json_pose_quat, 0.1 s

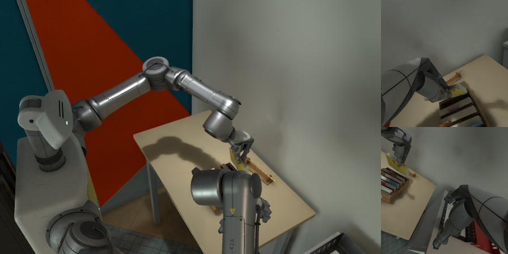R 491 -289 289, 0 0 -100, 100 0 0, 104, tips 9 -10 133, 25 112 135, 7 113 135, -11 113 131. L 677 -10 194, 6 -4 -100, -98 -20 -5, 0, tips 16 -34 136, 20 -45 132, 7 -49 68, -11 -46 60. Base. Camera 176 -664 995, 31 71 -63, 92 -39 1
{"right": {"position": [0.491, -0.289, 0.289], "rotation": [0.001, -0.707, -0.707, 0.000], "gripper": 0.104, "thumb": [0.009, -0.010, 0.133], "index": [0.025, 0.112, 0.135], "middle": [0.007, 0.113, 0.135], "ring": [-0.011, 0.113, 0.131]}, "left": {"position": [0.677, -0.010, 0.194], "rotation": [0.000, -0.774, 0.633, -0.035], "gripper": 0.000, "thumb": [0.016, -0.034, 0.136], "index": [0.020, -0.045, 0.132], "middle": [0.007, -0.049, 0.068], "ring": [-0.011, -0.046, 0.060]}, "base": [0.000, 0.000, 0.000]}

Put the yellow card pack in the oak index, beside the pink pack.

{"left": {"position": [0.682, -0.009, 0.189], "rotation": [-0.040, -0.803, 0.594, -0.007], "thumb": [0.021, -0.075, 0.118], "index": [0.024, -0.023, 0.118], "middle": [0.007, -0.048, 0.068]}}
